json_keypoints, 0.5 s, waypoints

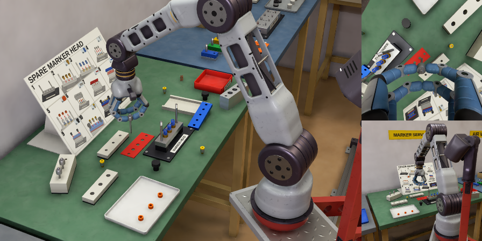R 588 -447 137, 0 0 -100, 100 -5 0, 13, tips 18 -15 131, 18 14 131, -18 7 127, -18 -6 127. Base. Camera 1003 909 1078, -33 -76 -56, -91 41 0
{"arm": {"points": [588.0, -446.8, 257.4, 571.4, -445.7, 137.4, 604.1, -447.3, 137.3], "thumb": [18.4, -14.6, 130.5], "index": [18.4, 14.1, 130.8], "middle": [-18.4, 7.0, 127.3], "ring": [-18.4, -6.0, 127.3]}, "base": [0.0, 0.0, 0.000]}

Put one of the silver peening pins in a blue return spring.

{"arm": {"points": [474.4, -440.0, 252.2, 463.1, -439.0, 132.3, 483.4, -440.0, 132.1], "thumb": [18.4, -9.7, 128.2], "index": [18.4, 5.2, 126.7], "middle": [-18.4, 5.2, 126.5], "ring": [-18.4, -3.7, 126.2]}, "base": [-0.1, 0.1, 0.000]}
